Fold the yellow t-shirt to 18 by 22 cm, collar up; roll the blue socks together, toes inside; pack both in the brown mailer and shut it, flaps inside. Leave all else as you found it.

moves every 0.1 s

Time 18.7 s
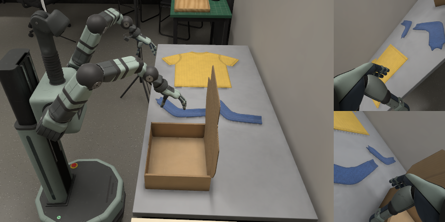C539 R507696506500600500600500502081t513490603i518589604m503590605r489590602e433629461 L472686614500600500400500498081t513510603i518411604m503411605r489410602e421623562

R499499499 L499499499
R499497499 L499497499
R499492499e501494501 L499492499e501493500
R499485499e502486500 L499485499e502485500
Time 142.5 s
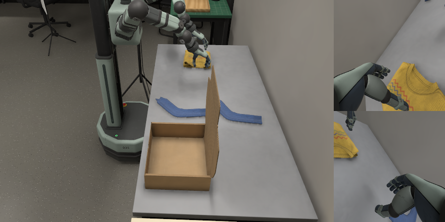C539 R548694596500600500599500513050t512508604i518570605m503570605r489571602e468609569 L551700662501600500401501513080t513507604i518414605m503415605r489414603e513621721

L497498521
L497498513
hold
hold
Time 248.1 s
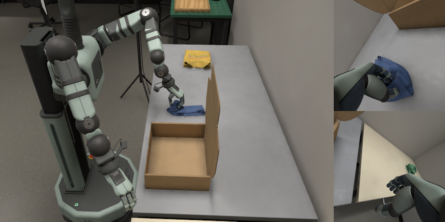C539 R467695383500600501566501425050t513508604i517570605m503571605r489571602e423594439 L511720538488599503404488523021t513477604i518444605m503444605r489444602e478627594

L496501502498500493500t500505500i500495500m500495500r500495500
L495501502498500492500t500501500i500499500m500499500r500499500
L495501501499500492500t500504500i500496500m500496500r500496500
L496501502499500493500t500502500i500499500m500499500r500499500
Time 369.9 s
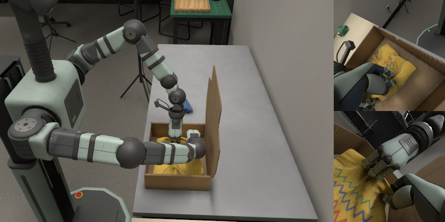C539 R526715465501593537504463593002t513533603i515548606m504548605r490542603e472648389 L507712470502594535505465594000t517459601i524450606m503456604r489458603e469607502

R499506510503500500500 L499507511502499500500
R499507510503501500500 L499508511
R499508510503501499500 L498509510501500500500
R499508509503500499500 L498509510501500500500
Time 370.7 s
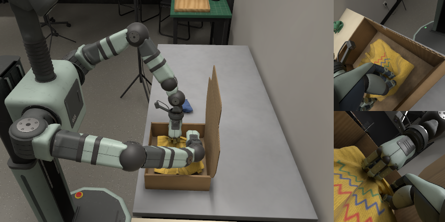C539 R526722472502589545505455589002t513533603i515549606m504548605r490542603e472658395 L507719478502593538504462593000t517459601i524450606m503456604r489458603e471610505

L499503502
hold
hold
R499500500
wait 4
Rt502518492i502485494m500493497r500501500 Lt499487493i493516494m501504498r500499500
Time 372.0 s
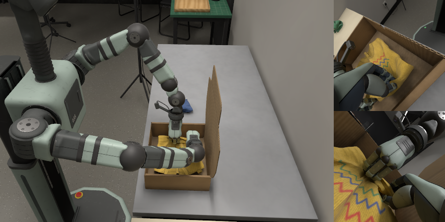C539 R526722472502589545505455589008t513531604i517551606m503551606r490548602e472659396 L507720478501593538504462592003t513467604i518451605m503451605r489452602e471611505

Rt499494501 Lt499506501m500498500r500498500
Rt499494501 Lt500502500
Rt499493501i500502499m500501500r500502500 Lt500501500i500498500m500499500r500498500
Rt499490501i500504500m500503501r500504500 Lt500502500i500496500m500497500r500496500
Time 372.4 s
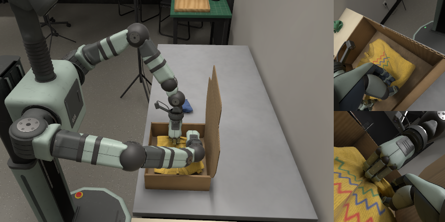C539 R526722472502589545505455589013t513528604i517553605m503553605r490553602e472659396 L507720478502593538504462593010t512473604i517450605m503449605r489449602e471611505

Rt499489500
Rt499489500m500502500 Lt500502500
Rt499489501m500502500r500502500
R498499499t499487501i500503500m500503500r500504500 L499498500t500504500i500496500m500497500r500497500
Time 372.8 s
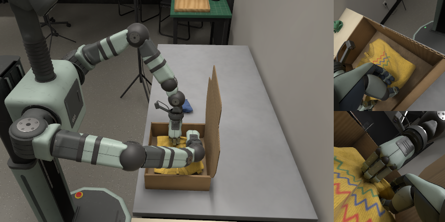C539 R526722472502589545504455589021t512523603i517556605m503556605r490556602e472659396 L507720478502593538504462593015t512475604i517447605m503447605r489446602e471611505

R498497499m500503500 L499497500t500501500i500498500m500499500r500499500
R499495502t499486501i500504500m500504500r500504500 L499495500t500504500i500496500m500496500r500496500
R499492505 L499493499t500501500i500499500m500499500r500499500
R499488507t500490500i500503500m500503500r500503500 L499490499t500505500i500496500m500495500r500496500
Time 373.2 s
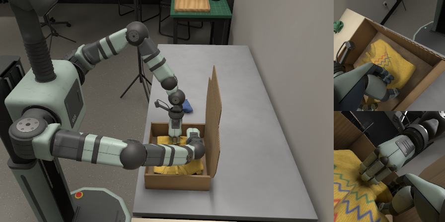C539 R526720473502589545505455589035t512513604i517560605m503560605r490560602e472658396 L507718478502593538504462593022t512478605i517443605m503444605r489443602e471610505

R498485508i500503500m500503500r500503500 L499487500t500501500i500499500m500499500r500499500
R498483509t501500500 L499482500t500504500i500496500m500496500r500496500
R499481509t501505500i500502500m500502500r500502500 L499479500t501501500i500499500m500499500r500499500
R499478507t501507500 L499477500t501504500i500496500m500496500r500496500
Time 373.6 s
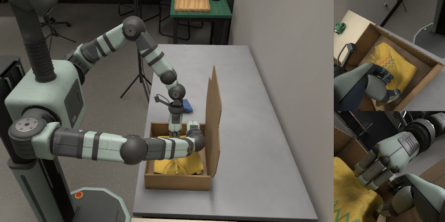C539 R526712478502589545505455589040t512510604i517563605m503563605r490563602e473653397 L507710478502593538504462592028t512481604i517440605m503440605r489440602e468605505

R499475505 L499476500t500501500i500499500m500499500r500499500
R499477501499501500500 L498476502498498500500t500504500i500496500m500496500r500496500
R499480498498501500500e500488494 L496478504495496500500t500507500i500494500m500494500r500493500
R498481496497501500500t500501500 L495478507493495500500t500510500i500491500m500491500r500491500
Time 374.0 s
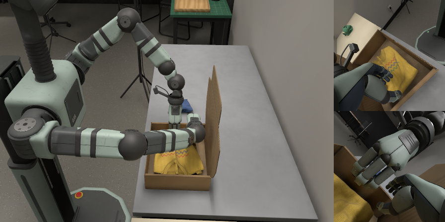C539 R526702478502590543506457590037t513514604i518563605m503563605r490564602e473646395 L506700479500594533500467594038t513486605i517435605m503435605r489434602e463598509

R498480495497501500500 L495476509493494500500
R498480494497501500500 L494475512493493500500
R499480492496502500500 L494476513492492499500t500500499i501500500m501500500r501500500
R499480489495502500500 L493478514492491499500t500502500i500498500m500498500r500497500e483494532
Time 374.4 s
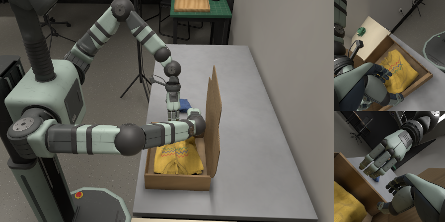C539 R526695475503592539507461592036t513515604i518563605m503563605r490564602e472638391 L504691483498597523491476597049t513492604i517430605m503430605r489430602e457593521

R498481488495502500500 L492481515492490499500t500506500i500494500m500494500r500494500e482495531
R498483487495503501500 L492482517493490499500e482495528
R498484485496503501500 L492483518494490498500t500504500i500496500m500496500
R498487483496502501500 L491486518494490498500
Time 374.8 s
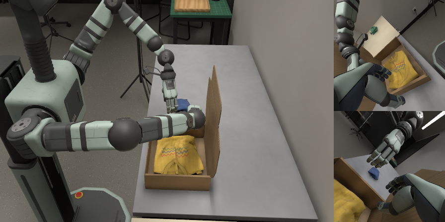C539 R526687469504595531512469594036t513515604i518563605m503563605r490564602e470629388 L501683492498599511474489596060t512497604i518424605m503424605r489424602e448590534

R498488483496502500500 L491489517494491499500
R498490484496502500500 L492492516495493499500
R499492486497502500500 L493494514496494499500
R499496491498501500500 L496496508498496499500
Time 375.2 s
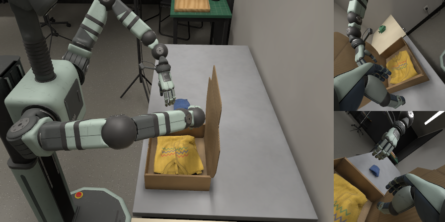C539 R525684463504596526514473595036t513515604i518563605m503563605r490564602e468623384 L498680498499600504465496594060t512497604i518424605m503424605r489424602e440589543

hold
hold
hold
hold
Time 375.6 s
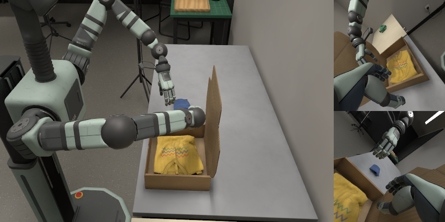C539 R525684462504597526515474595036t513515604i518563605m503563605r490564602e468623384 L498679498499600503464496593060t512497604i518424605m503424605r489424602e439589544

hold
hold
L499499499
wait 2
R499500498t500501500i500499500m500498500r500499500 L501500496500497500500t500502500i500499500m500498500r500499500
R499501496499499500500t500505500i500495500m500495500r500495500 L503500494500494500500t500505500i500495500m500495500r500495500
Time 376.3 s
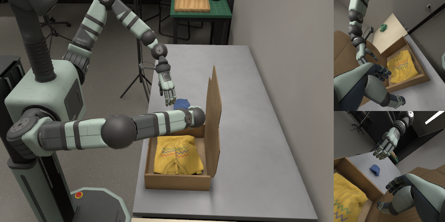C539 R525684462504597526514474596035t513515604i517563605m503562605r490563602e468623384 L499680497499600503461496592062t512498604i518424606m503423605r489423602e439589543

R500502494m500495500 L504501491500492500500t500508500i500492500m500492500r500492500
R500502494499499501500i500495500m500495500r500495500 L505503489499490500500t500508500i500492500m500492500r500491500
R500504493498499501500t500504500i500496500m500496500r500496500 L505504488499488499500
R501506492498499500500 L506505487500487499500
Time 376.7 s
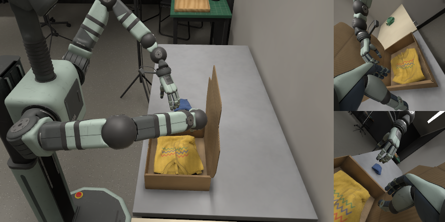C539 R526685459503597523513477596024t513520604i517557605m503556605r490557602e468623384 L502681493499600502447498585079t512507604i518415605m503415605r489414602e441589541

R501507491498499500500t500499500i501500500m500499500 L507507487500486499500
R501508490498499500500t500507499i500496499m500497499 L507508486499485500500
R500509490498498500500t499500500i500499500m500500499 L507510485499483500500
R500510490497498500500t500504500i500498500m500498500r500498500 L507511485500482499500t500502499i500498499m500498500r500498500
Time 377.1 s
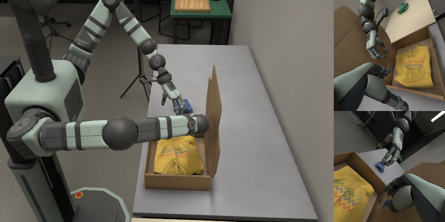C539 R527689455502598520511480597019t513523604i518555605m503555605r490556602e468624384 L505686487499600501428499569079t512507604i518415606m503415605r489414602e446589536

R501511489497499500500t500503501i500497501m500497501r500496500 L507512486500482499500t500503499i500497499m500497500r500497500
R501513488497499500500t500504500 L507513487500482499500m500497500
R500515487497498501500t500505499i500497499m500499499 L508515486500481499500
R500516487497498501500t501514496i499492497m500495498 L507517486500481500500
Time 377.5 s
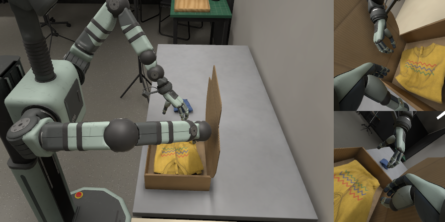C539 R527695450501599516509484598013t513527604i518552605m503552605r490553602e469626384 L509691481500600500413500550081t512509603i518412604m503412605r489411602e452590525

R501518486497498500500t499500500i500499500m500500499 L507520487500481500500
R500519486497498500500t500497501i500502501m500500501 L507522488500481499500
R500520487497498500500m500502501 L505523489500481500500
R499520489497498500500t500497501 L504523491500482500500
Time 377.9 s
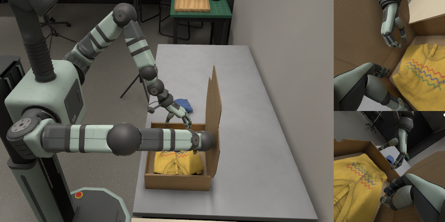C539 R528705444500599511506489599011t513528604i518551605m503551605r490552602e470630385 L512702475499600500402499520081t512510603i518412605m503412605r489411602e460595511

R499520492497498500500 L503523495500486500500
R499520496497499500500 L501522497500490499500
R500520498 L500522499501494499500
R499519499 L500522500501497500500
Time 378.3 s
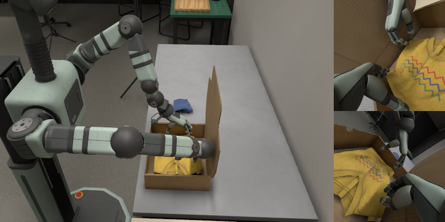C539 R529714442500600508505492600012t513527605i518552605m503552605r490552602e471635386 L513712474500600500400500507081t512510603i518412605m503412605r489411602e466602502

R499517498 L500521500500498500500
R498516499499500500500 L500519500
R499513500 L499516500500499500500
R499510500 L499512500500499500500
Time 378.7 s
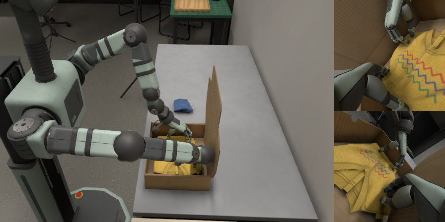C539 R529720441500600507505493600012t513527605i518552605m503552605r490552602e472640388 L513720474500600500400500505081t512510603i518412605m503412605r489411602e470609499

R498505500 L499506500
hold
hold
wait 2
R499500500 L499500500
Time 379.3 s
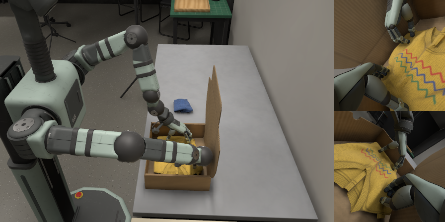C539 R529721441500600507505493600012t513527605i518552605m503552605r490552602e472641388 L513721474500600500400500505081t512510603i518412605m503411605r489411602e471610499

R499501500
L499501500
R499501501 Lm501500500
hold
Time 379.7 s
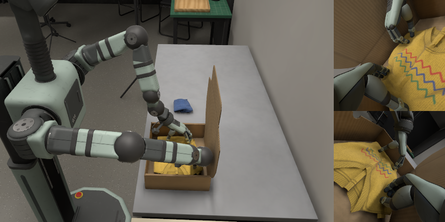C539 R529722441500600507505493600012t513527605i518552605m503552605r490552602e472642388 L513722474500600500400500505081t512510603i518412605m503411605r489411602e471611499

R498500500
R498500500 L499500501
Lm500499500
R498501499 L499501501
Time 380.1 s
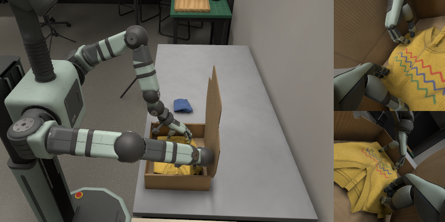C539 R529722441500600507505493600012t513527605i518552605m503552605r490552602e472642388 L513722474500600500400500505081t512510603i518412604m504411605r489411602e471611499

R496500498
R495500497 L500500501
R495501496 L501500501
R494501496t500499500i500499500 L501500502
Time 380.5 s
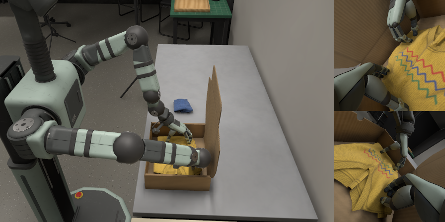C539 R527722440500600507505493600012t513528604i517552605m503552605r490552602e472641387 L514722474500600500400500505081t512510603i518412604m504411605r489411602e471611499

R494500496 L500500502m500501500
R493501495 L500500502
R493501495 L500501502
R494500496
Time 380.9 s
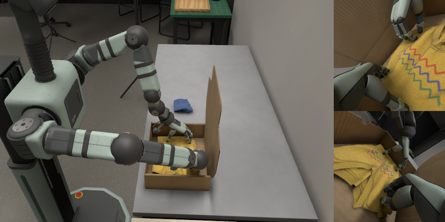C539 R525722438500600507505493600012t513527604i517552606m503552605r490552602e471639384 L514722475500600500400500505081t512510603i518412604m504411605r489411602e471611500

R495500496 L500500502
R495501497 L500500502
R495501497 Lm499500501
hold
